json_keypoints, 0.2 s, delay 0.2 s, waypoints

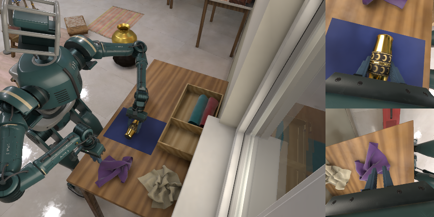R 356 -186 119, 14 0 -99, -99 0 -14, 16. L 391 103 17, 0 -50 -87, -100 1 0, 48. Base. Camera 780 -563 1102, -21 62 -76, 92 39 6
{"right": {"points": [338.8, -185.2, 238.2, 373.6, -185.7, 121.9, 337.9, -185.6, 116.8]}, "left": {"points": [391.4, 162.5, 120.6, 357.0, 102.9, 16.6, 424.9, 102.5, 16.6]}, "base": [0.0, 0.0, 0.000]}

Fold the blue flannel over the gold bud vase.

{"right": {"points": [339.0, -185.2, 238.0, 373.8, -185.7, 121.7, 338.0, -185.6, 116.7]}, "left": {"points": [391.4, 163.4, 121.3, 349.0, 103.5, 17.5, 432.9, 102.3, 17.8]}, "base": [0.0, 0.1, 0.000]}
